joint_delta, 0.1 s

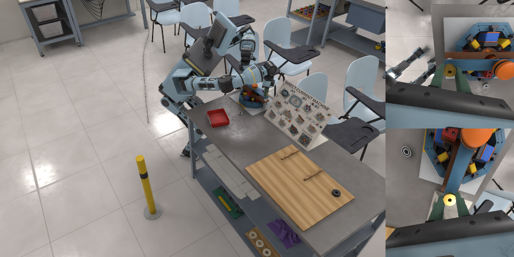R joints 141 11 -85 50 -83 105 -137, 655 -115 151, 0 0 -100, 4 100 0, 27. L joints 162 17 -102 101 123 -84 121, 447 25 149, 0 0 -100, 68 -73 1, 27. Torso joints 252. Base. Camera 956 -1867 1395, -34 66 -67, 91 42 -4

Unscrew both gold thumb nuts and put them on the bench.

R506497501492501505498490 L504500505495504493497490 B500500500
